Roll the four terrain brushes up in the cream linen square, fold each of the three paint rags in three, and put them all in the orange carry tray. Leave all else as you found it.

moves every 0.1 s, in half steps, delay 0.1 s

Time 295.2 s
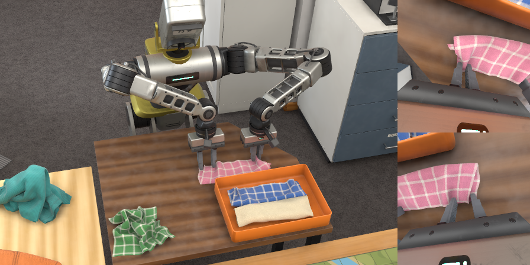C543 R513842579506598480404500473033e448754581 L555842590501600499404500473009e606776640

R506506501
R506506501502500499494
R506506501
R506506501500500500494
R506506501
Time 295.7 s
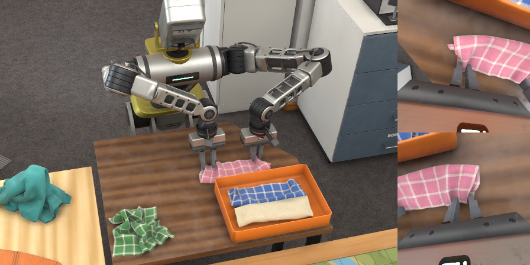C543 R514842579506598480404500473016e448754581 L555842590501600499404500473009e606776640

R504508502500500500494
R504508502
R504506502503500500497
R507506503
R506506501502500499495
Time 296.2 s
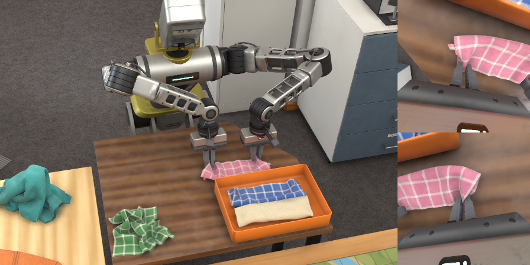C543 R515842579505598481404500473006e449754581 L555842590501600499404500473009e606776640

R504506502
R504506502
hold
R503508500
hold
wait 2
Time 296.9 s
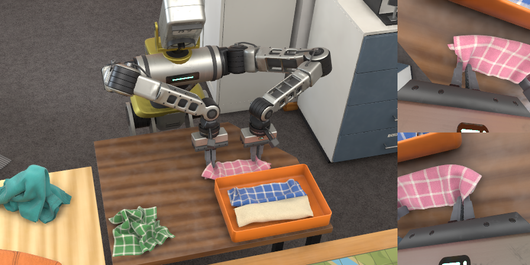C543 R516842579506598481404501473004e450754581 L555842590501600499404500473009e606776640

R500502500 L500500500
R497496500 L500494500501500502500
R497482500 L500480500
R497466500498500501500 L501466502501500502500
R499458496 L502458499
R501454494 L505454497
